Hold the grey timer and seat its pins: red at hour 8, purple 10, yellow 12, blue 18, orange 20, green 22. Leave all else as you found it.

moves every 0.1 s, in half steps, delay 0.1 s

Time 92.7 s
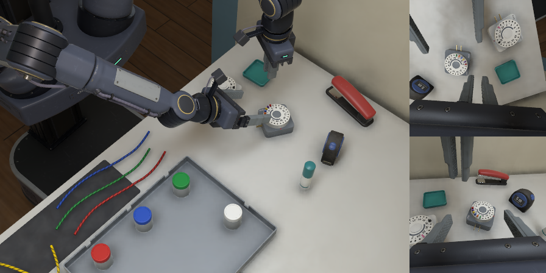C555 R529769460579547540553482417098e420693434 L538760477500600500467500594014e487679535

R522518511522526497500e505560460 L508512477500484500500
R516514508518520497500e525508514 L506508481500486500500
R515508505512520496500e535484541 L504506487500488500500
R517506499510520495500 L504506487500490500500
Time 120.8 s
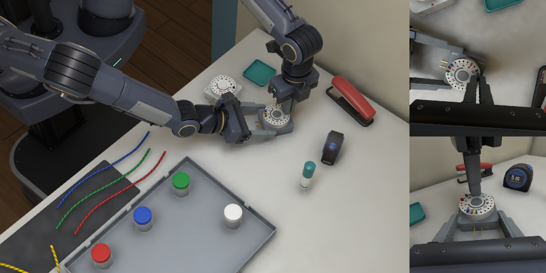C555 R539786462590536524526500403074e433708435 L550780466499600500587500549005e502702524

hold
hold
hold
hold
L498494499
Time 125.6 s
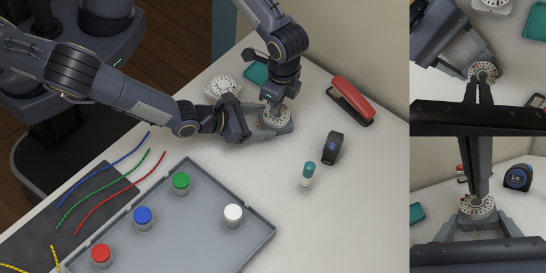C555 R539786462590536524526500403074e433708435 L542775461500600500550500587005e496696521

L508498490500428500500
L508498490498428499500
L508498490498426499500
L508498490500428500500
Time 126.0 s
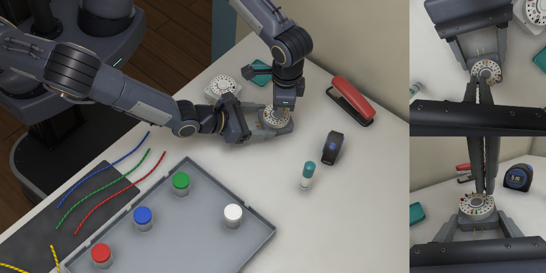C555 R539786462590536524526500403074e433708435 L543775458500600500500500600005e494699517

L507498492500436500500
L504500493500452500500
L503502499500470500500
L498508499500488500500
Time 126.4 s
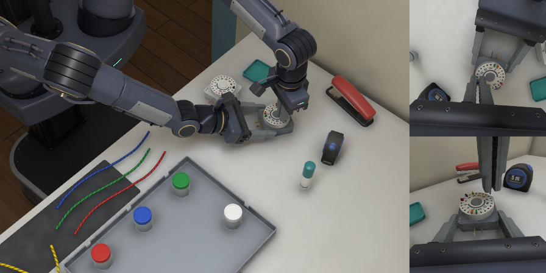C555 R539786462590536524526500403074e433708435 L545775456500600500456500590005e494701514

L497508501
L497506501
L499502502
hold
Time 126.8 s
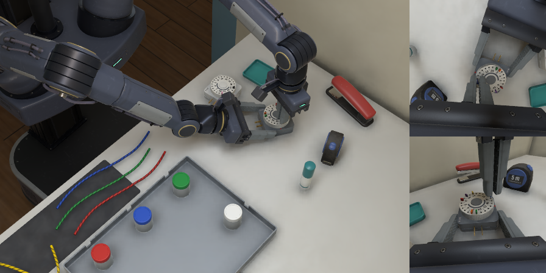C555 R539786462590536524526500403074e433708435 L545777456500600500451500587005e494702514

hold
hold
L497498501500498500500
hold
hold
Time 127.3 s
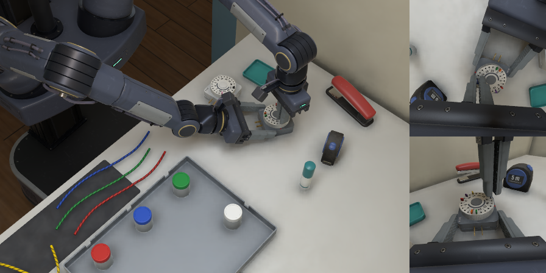C555 R539786462590536524526500403074e433708435 L545777456500600500451500587005e494702514

L497500501
hold
L497500501
L497502501
L497504501
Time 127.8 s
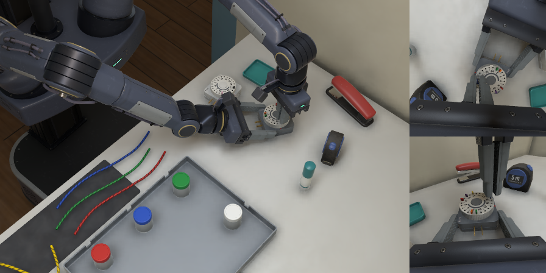C555 R539786462590536524526500403074e433708435 L545777456500600500451500587005e494702514

hold
hold
hold
L497504501
L497510501
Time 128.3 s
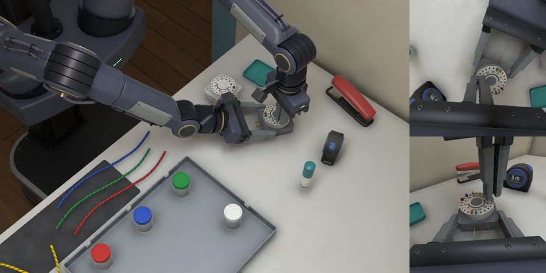C555 R539786462590536524526500403074e433708435 L545778456500600500451500587005e494702514

L497514501
L497516501
hold
hold
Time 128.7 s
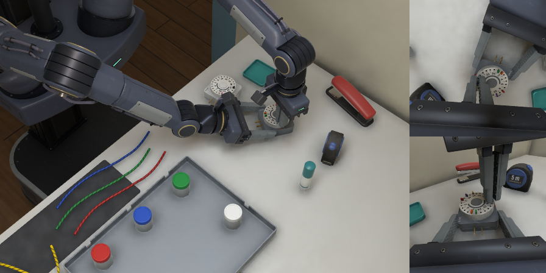C555 R539786462590536524526500403074e433708435 L545780456500600500451500587005e494703513

L499502502
L499498502
hold
hold
L497498501
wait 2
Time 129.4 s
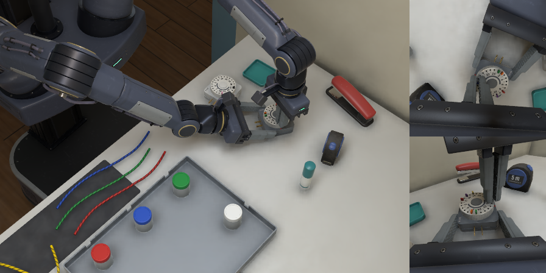C555 R539786462590536524526500403074e433708435 L545780456500600500451500587005e494703513

L497498501500500500510
L497498501500500500509
hold
hold
L499494502
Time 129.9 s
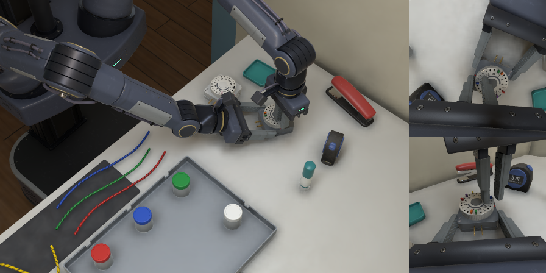C555 R539786462590536524526500403074e433708435 L545780456500600500451500587015e494703513

L499486502
L497484501500508500500
L492486504500522500500
L491492508500540500500
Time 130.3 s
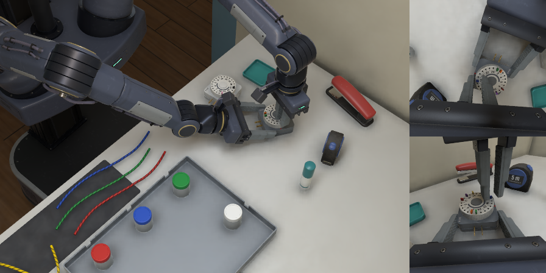C555 R539786462590536524526500403074e433708435 L545778456499600500454500589014e494703514

L489496509500558500500
L488498511500570500500e510492520
L487498513500572500500
L487498513498574499500
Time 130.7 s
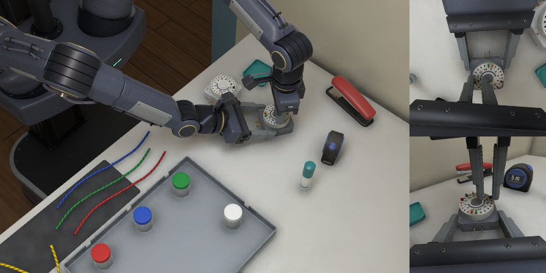C555 R539786462590536524526500403074e433708435 L543778458500600500495500600014e495700516

L486500510500574500500
L486498510500572500500
L486500510500572500500
L485498512500574500500
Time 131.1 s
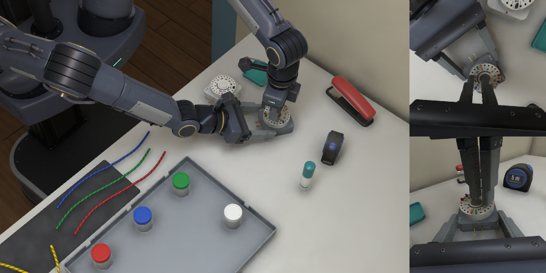C555 R539786462590536524526500403074e433708435 L541778460500600500546500589014e496697521

L487498513500574500500
L487498513500574500500
L486500510500574500500
L486500510500574500500
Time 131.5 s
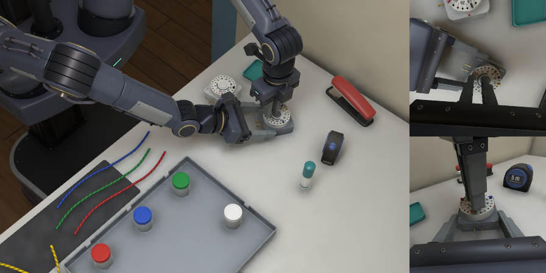C555 R539786462590536524526500403074e433708435 L538778462500600500585500553014e497695525

L488500511500572500500
L488498511500564500500
L491498510500548500500
L494502506500530500500
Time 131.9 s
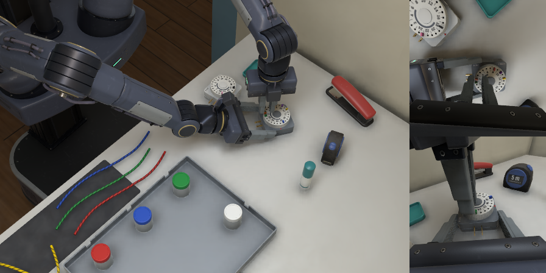C555 R539786462590536524526500403074e433708435 L536778464500600500600500507014e498694528

L497508501
L498512499500504500500
L497510501
L497506501
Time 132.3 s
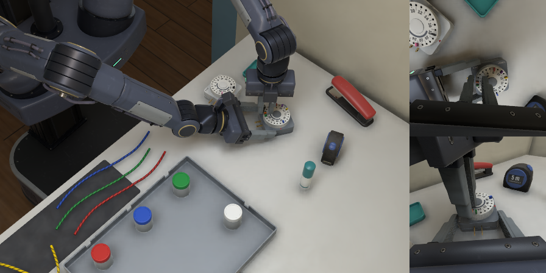C555 R539786462590536524526500403074e433708435 L536780465500600500600500497014e499695529

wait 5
L499498502
hold
hold
L497498501
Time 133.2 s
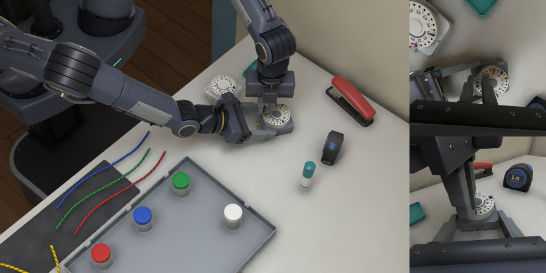C555 R539786462590536524526500403074e433708435 L536780465500600500600500497014e499695529

L497498501500500500486
hold
hold
hold
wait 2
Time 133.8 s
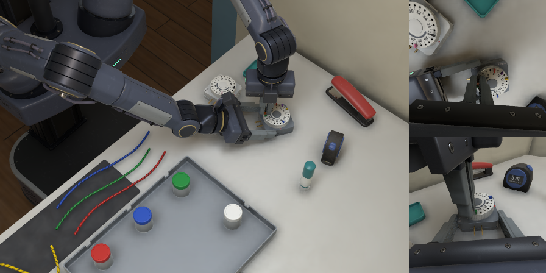C555 R539786462590536524526500403074e433708435 L536780465500600500600500497005e499695529

L497498501
L497492501
L497484501
L497476501
L498472499
L498478499
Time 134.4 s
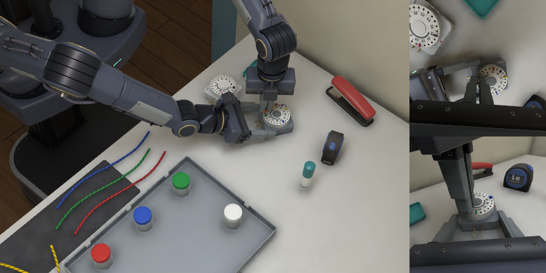C555 R539786462590536524526500403074e433708435 L536777465500600500600500497005e499694529

L498486499500498500500
L501492498500484500500
L501496496500468500500
L505498491500450500500
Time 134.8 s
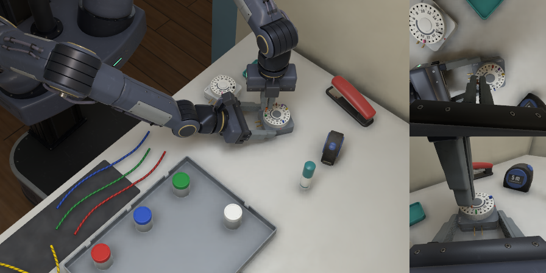C555 R539786462590536524526500403074e433708435 L536775464499600500600501505005e498693529

L506498487501438498500
L506500487501430498500
L506500487500428500500
L508498488498426499500
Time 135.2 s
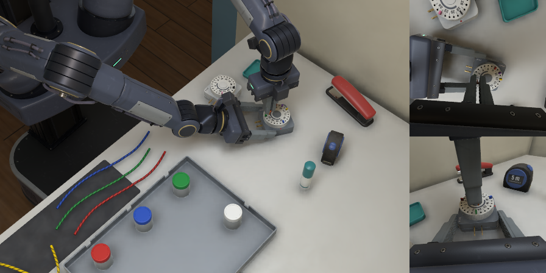C555 R539786462590536524526500403074e433708435 L538775462500600500588500548005e497694525

L507498485500426500500
L506500487500430500500
L506500487500428500500
L506498487500426500500
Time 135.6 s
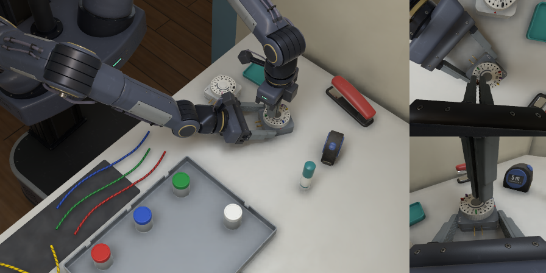C555 R539786462590536524526500403074e433708435 L540775459500600500551500586005e495696521

L506498487500430500500
L506498489501444498500
L504500493501462498500
L501504496498480499500
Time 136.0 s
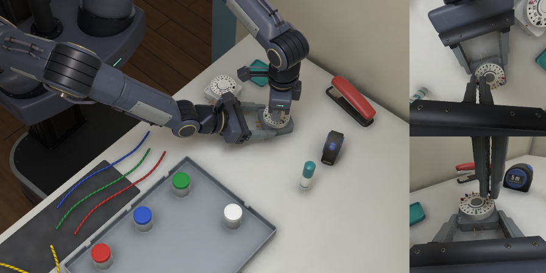C555 R539786462590536524526500403074e433708435 L541775456500600501509499600005e494698517

L500508500498492499500
L497508501
L497506501500500500500
hold
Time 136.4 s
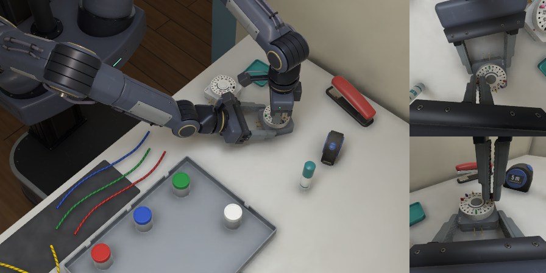C555 R539786462590536524526500403074e433708435 L541777456500600500502500600005e494699516

hold
hold
Le508508503
hold
